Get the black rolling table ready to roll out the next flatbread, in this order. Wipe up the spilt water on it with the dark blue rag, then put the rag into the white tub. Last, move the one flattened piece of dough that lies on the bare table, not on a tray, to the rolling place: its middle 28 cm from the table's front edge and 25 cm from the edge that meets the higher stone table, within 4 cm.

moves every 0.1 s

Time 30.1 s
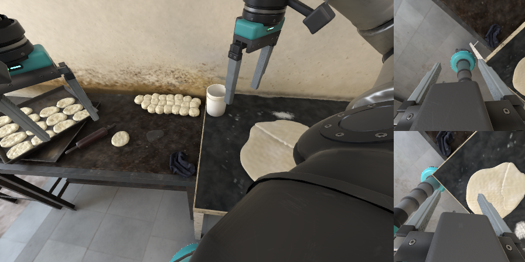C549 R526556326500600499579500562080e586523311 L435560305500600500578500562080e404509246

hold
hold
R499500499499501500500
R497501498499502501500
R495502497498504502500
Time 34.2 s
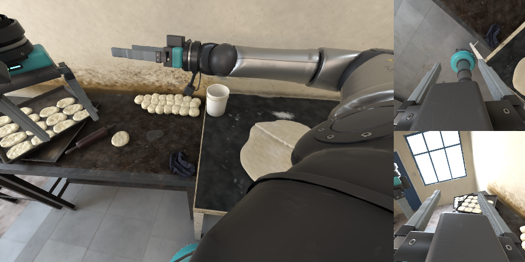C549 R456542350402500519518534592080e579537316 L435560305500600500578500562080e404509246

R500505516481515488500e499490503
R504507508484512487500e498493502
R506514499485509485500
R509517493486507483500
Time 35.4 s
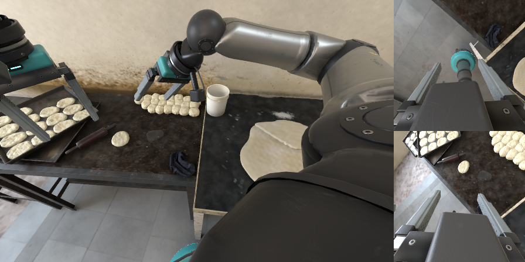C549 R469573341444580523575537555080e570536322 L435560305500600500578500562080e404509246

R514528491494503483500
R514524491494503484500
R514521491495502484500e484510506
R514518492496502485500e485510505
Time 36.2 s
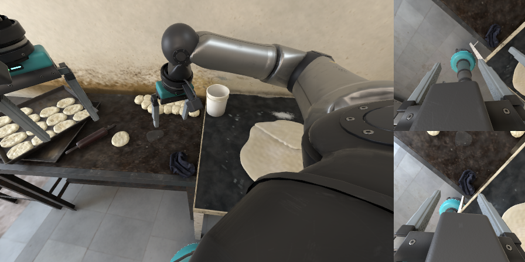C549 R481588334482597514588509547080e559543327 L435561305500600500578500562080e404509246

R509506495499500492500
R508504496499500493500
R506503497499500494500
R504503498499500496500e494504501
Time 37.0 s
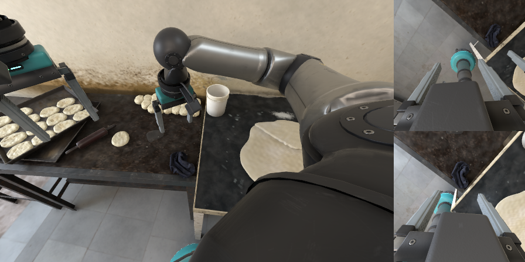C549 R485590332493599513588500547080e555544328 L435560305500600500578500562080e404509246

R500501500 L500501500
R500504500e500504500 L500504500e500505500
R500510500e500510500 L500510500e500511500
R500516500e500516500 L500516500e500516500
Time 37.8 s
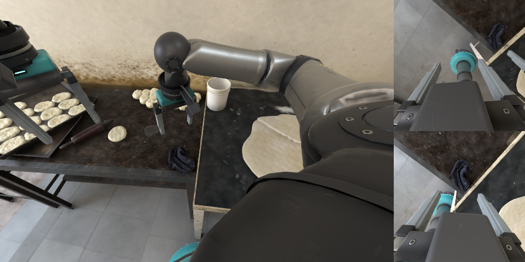C549 R485591332494599513588500547080e555545327 L435562305500600500578500562080e404510246

R500520500e500520500 L500520500e500521500
R500520501e500520500 L500521500e500521500
R500521501e500521500 L500521500e500520500
R500521500e500521500 L500521500e500520500
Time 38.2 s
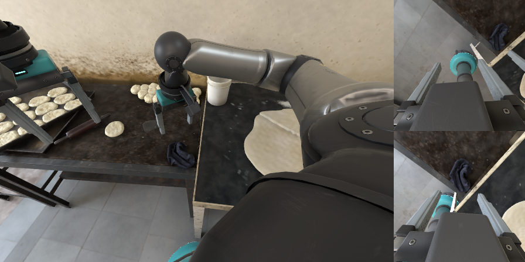C549 R485591332493599513588500547080e555544327 L435562305500600500578500562080e404509246

R500519500e499520500 L500519500e500520500
R500519500e500520500 L500519500e500520500
R500520500e500520500 L500520500e500520500
R500520500e500520500 L500520500e500520500
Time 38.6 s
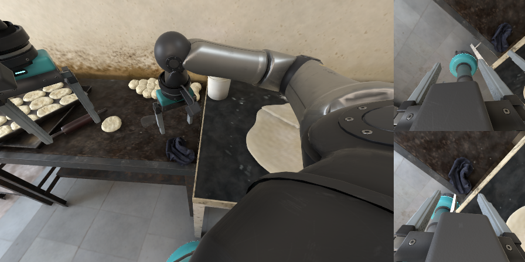C549 R485591332493599513588500547080e555544327 L435562305500600500578500562080e404509246

R500519500e500520500 L500519500e500520500
R500520500e500520500 L500519500e500520500
R500520500e500520500 L500520500e500520500
R500520500e500520500 L500520500e500520500
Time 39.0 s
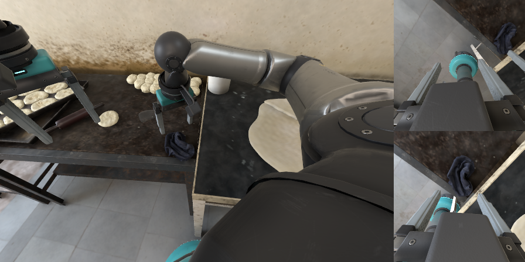C549 R485591332493599513588500547080e555544327 L435562305500600500578500562080e404509246

R500518500e499519501 L500518500e500519500
R500514500e499518501 L500514500e501517500
R500508500e499512501 L500508500e501511500
L500503500
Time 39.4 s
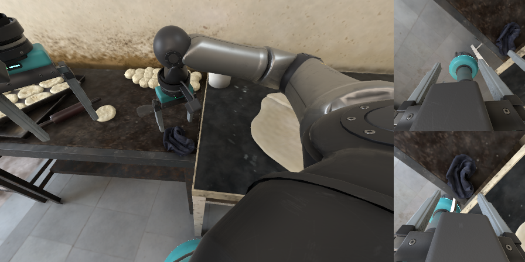C549 R485589332493599513588500547080e555544328 L435560305500600500578500562080e404508245

hold
hold
hold
hold
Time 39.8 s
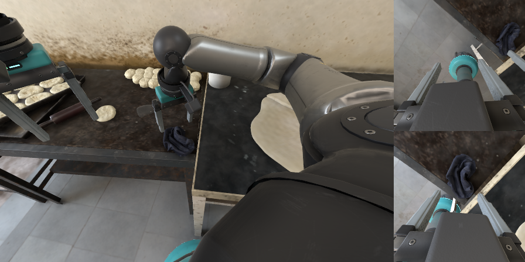C549 R485589332493599513588500547080e555544328 L435560305500600500578500562080e404509246

R499508502499499500500 L500501500
R499517505499497500500
R498526508500494500500
R498533509500493500500
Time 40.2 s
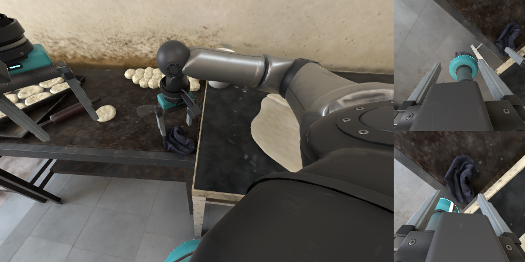C549 R484598335493599511585500552080e556546327 L435560305500600500578500562080e404509246

R497534508500493500500
R497532507500495500500
R498530505500497500500
R498527504
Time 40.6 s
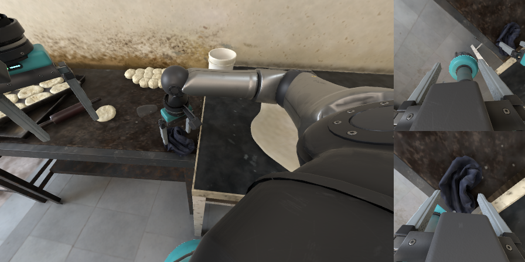C549 R483612337493599510581500558080e555551325 L435560305500600500578500562080e404509246

R499522503
R499517501
R499509500
hold
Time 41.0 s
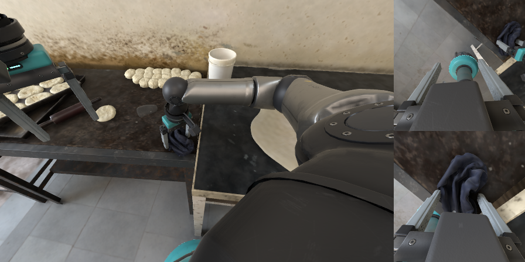C549 R483618338492599510581500558080e555554324 L435560305500600500578500562080e404509246

hold
R501500501501500500460
R501500501501500500460
R500500500500500500460
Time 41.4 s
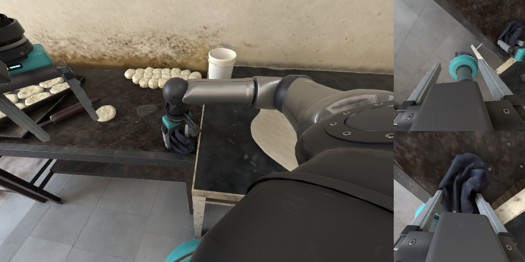C549 R483618338492599511581500558071e555554324 L435560305500600500578500562080e404509246

R499500499499500500460
R500500500500500500490
R500500500500500500490
R500500500500500500490
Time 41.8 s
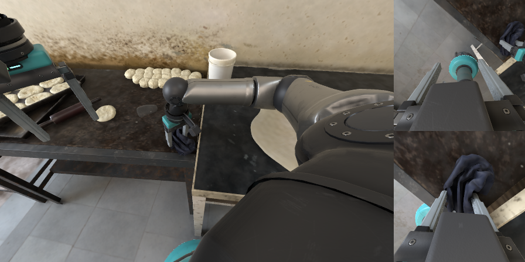C549 R483618338492599511581500558047e555554324 L435560305500600500578500562080e404509246

R500500500500500500490
R500500500500500500490
R500500500500500500490
R500500500500500500490
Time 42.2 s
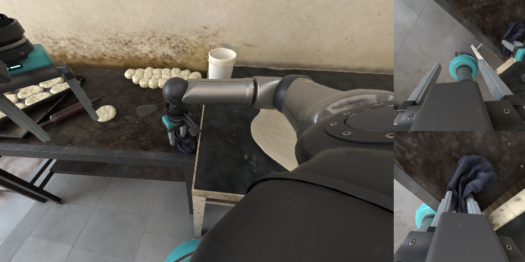C549 R483618338492599511581500558030e555554324 L435560305500600500578500562080e404509246

R500500500500500500490
R500500500500500500490
R500500500500500500490
R500500500500500500490
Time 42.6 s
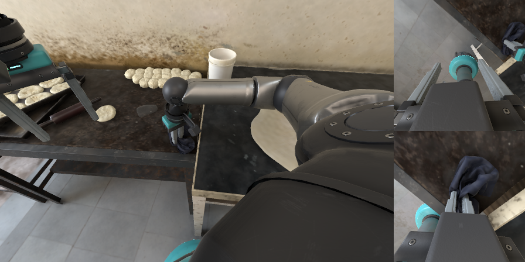C549 R483618338492599511581500558009e555554324 L435560305500600500578500562080e404509246

R500500500500500500494
R500500500500500500495
hold
hold
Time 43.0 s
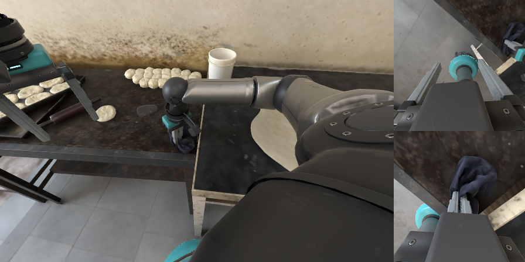C549 R483618338492599511581500558004e555554324 L435560305500600500578500562080e404509246

hold
R498491503502493500490
R496480506505485500500
R492472512508475500500
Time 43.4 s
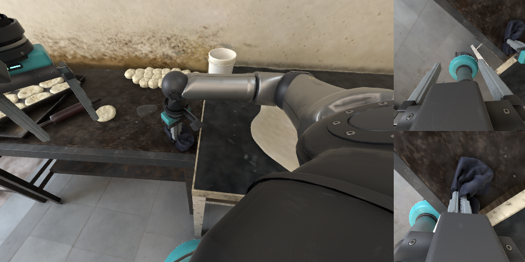C549 R482612340490599514571497570004e555552325 L435560305500600500578500562080e404509246

R488469518511468499500
R485474524513465497500
R483482527515464495500e490488507
R481489530516463494500
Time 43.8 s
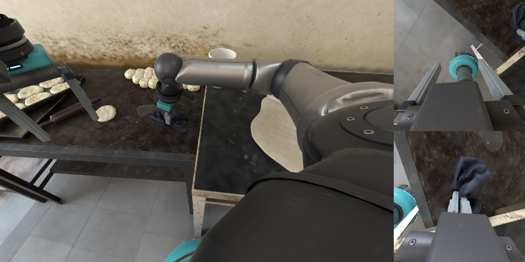C549 R475602351485595526525478594004e552547328 L435560305500600500578500562080e404509246

R479492532516463494500
R478495533516463494500
R477496534517463494500
R477498534518464493500
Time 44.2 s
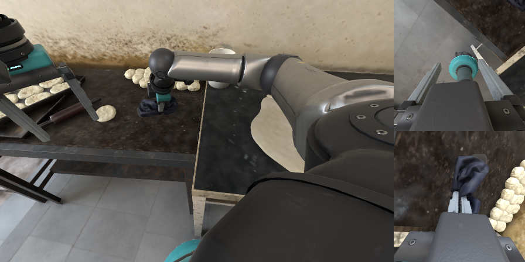C549 R465600365476590537470457585004e547545330 L435560305500600500578500562080e404509246

R478500533518465491500
R478502533519466489500
R478504534521467488500
R478506534522468487500
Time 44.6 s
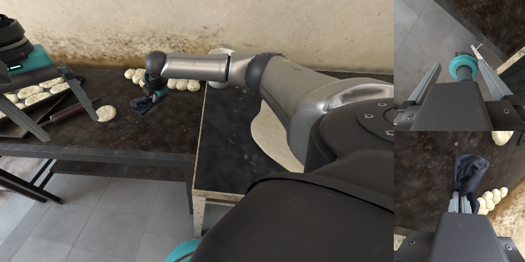C549 R456602380470583548427448545004e539544331 L435560305500600500578500562080e404509246

R478507533522468487500
R478510531522468487500
R480514529521469487500e480501499
R483521524520473488500e480504497
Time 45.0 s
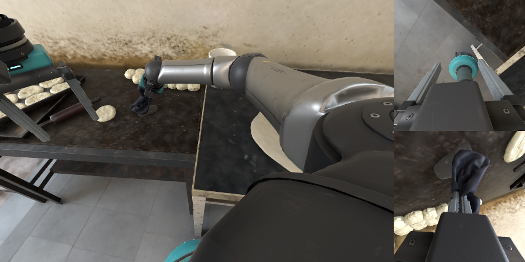C549 R447606393461574555409459491004e530545331 L435560305500600500578500562080e404509246

R486527520518478489500
R491527513514484491500
R495521507509490494500
R498512502505495497500
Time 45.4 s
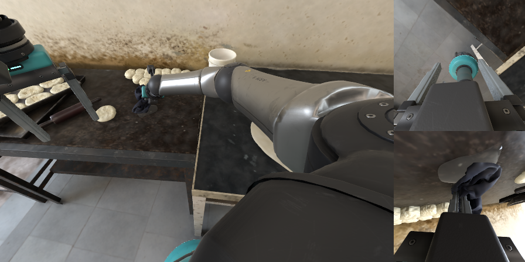C549 R443616398457568559410474465004e521549328 L435560305500600500578500562080e404509246

hold
R500501500
hold
hold
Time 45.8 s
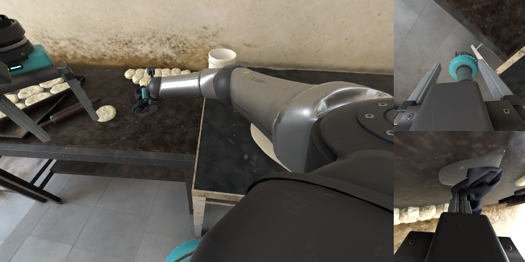C549 R443617398457568560410475464004e521550328 L435560305500600500578500562080e404509246

hold
hold
hold
R495501496500499499500
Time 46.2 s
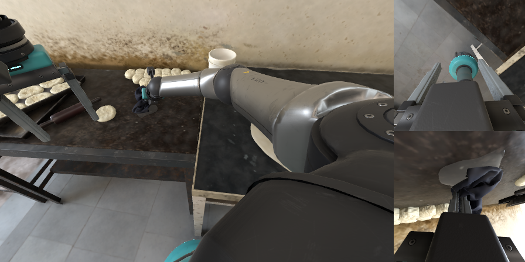C549 R443617398457568559410475464004e521550328 L435560305500600500578500562080e404509246

R484502487
R475501479499499499500
R471502476
R481502484499500499500
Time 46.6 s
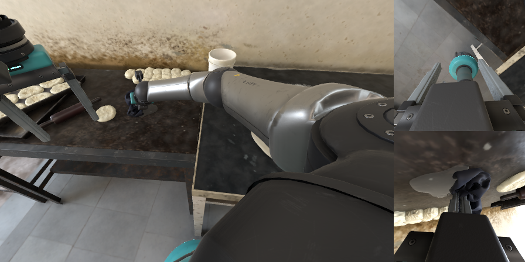C549 R433617390457569558410475463004e515551327 L435560305500600500578500562080e404509246

R505502501
R526501516
R534502522
R523502514
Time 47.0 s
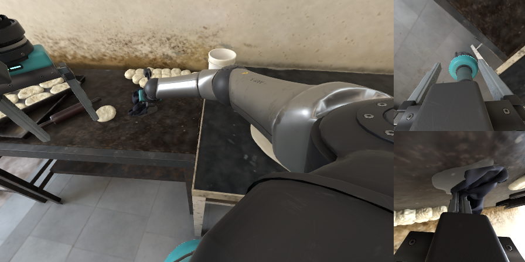C549 R442617396458570558410475464004e520550328 L435560305500600500578500562080e404509246

R498502496499500499500
R477502480
R466502472499500499500
R476502479
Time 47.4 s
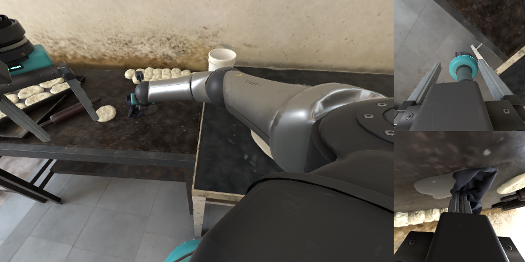C549 R435618390458570558410476464004e517551327 L435560305500600500578500562080e404509246

R503502499
R526502516
R536502523499500499500
R526502515
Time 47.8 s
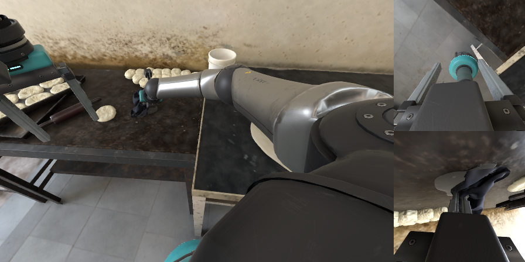C549 R444618394459571557410476465004e522550328 L435560305500600500578500562080e404509246

R500502496499500499500
R477502480499500499500
R466502471
R475502478
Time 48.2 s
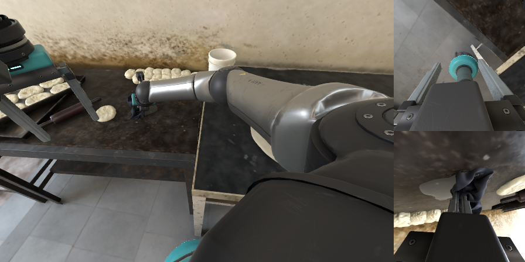C549 R435618387459572557410476464004e519551327 L435560305500600500578500562080e404509246

R502502498
R526502515
R536502523
R526502516
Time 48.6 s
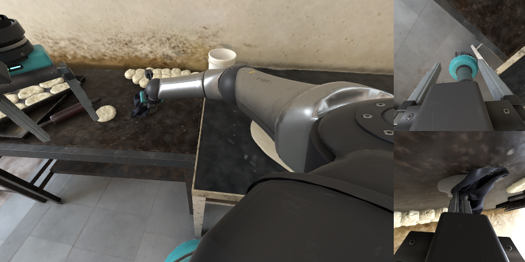C549 R445618393459572556410476465004e524550329 L435560305500600500578500562080e404509246

R500502496
R477503479
R466503471499500499500
R476503478
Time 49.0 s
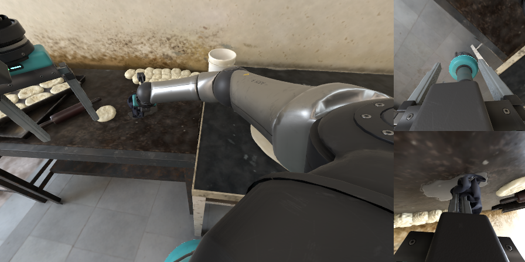C549 R436618385459572556409476465004e521551328 L435560305500600500578500562080e404509246

R502502498
R525502515
R536502522
R526502515500500500500
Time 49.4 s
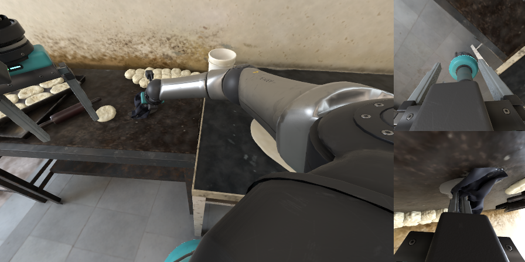C549 R446618391459572556409476465004e526550329 L435560305500600500578500562080e404509246

R500502496
R477503479
R466503471
R476503479
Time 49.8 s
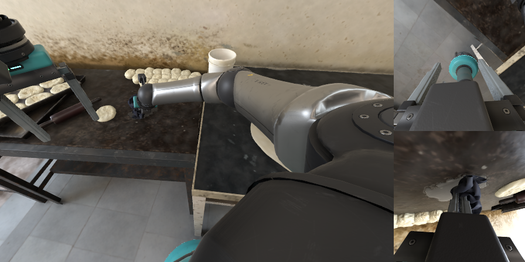C549 R438618383459572557409476465004e523552328 L435560305500600500578500562080e404509246

R503502498
R525502514
R536502523
R526502516
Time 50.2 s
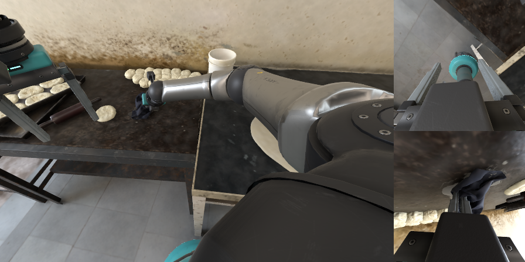C549 R448618389459572556409476465004e529551329 L435560305500600500578500562080e404509246

R499502496
R477503479
R467503471
R476502478
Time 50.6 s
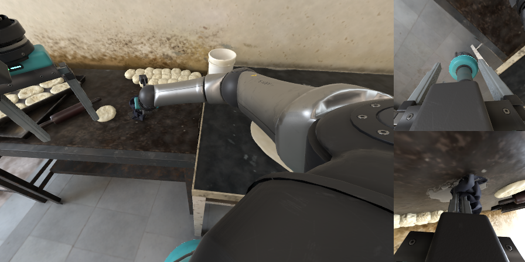C549 R439618381459572557409476465004e526552328 L435560305500600500578500562080e404509246

R502502498
R525502515
R536502523
R527502516
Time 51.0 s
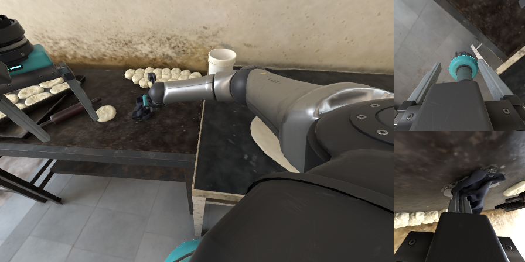C549 R449618387459572556409476465004e531551329 L435560305500600500578500562080e404509246

R500502496
R477503479
R466503471499500499500
R476503478
